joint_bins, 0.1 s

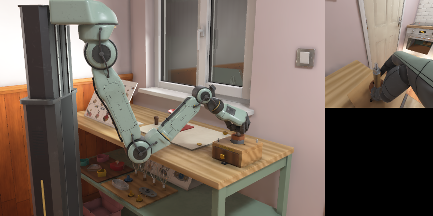R joints -21 14 121 -1 -84 52, 623 253 144, 20 56 -80, 95 -32 1, 20, tips 19 28 148, 20 84 150, 8 52 88, -14 49 80. Torso joints 576. Base. Camera 440 -1189 573, -11 97 -23, 99 11 0

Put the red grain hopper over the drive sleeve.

129 128 130 129 126 127 49 128 126 128 128 130 128 128 128 128 128 128 128 128 128 128 128
